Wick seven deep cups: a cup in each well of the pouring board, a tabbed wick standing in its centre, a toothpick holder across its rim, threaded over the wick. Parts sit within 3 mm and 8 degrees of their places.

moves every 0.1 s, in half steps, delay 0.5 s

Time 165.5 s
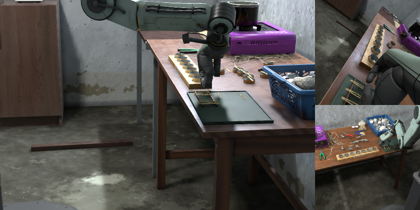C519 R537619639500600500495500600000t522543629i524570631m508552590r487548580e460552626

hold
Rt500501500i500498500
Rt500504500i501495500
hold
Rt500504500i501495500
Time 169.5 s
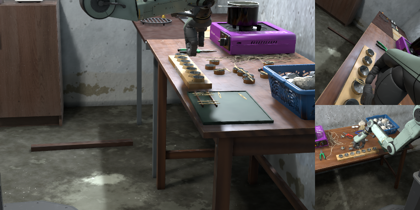C519 R529609707500600502494498600000t522546629i525565631m508553585r487549576e454555650

R494500581
R494502564
R496506545
R498510527
R501506513
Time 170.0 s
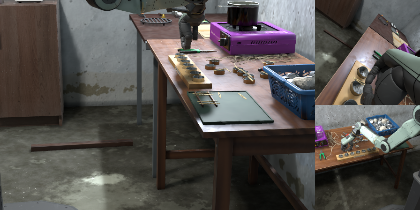C519 R526609735499600503493497600000t522546629i525565631m508553585r487549576e458550662

R500502503503500500500
hold
hold
R500506500500502500500
R501514499
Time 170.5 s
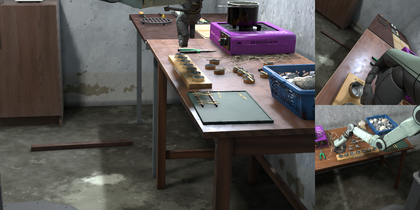C519 R525611749499600503493497600000t522546629i525565631m508553585r487549576e460546671

R501514499500502500500
R501512499
R500510500
R500506500
R500506500
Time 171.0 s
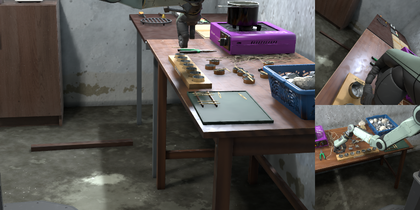C519 R525612749499600504494496600000t522546629i525565631m508553585r487549576e460546671

hold
R500502500
hold
hold
hold
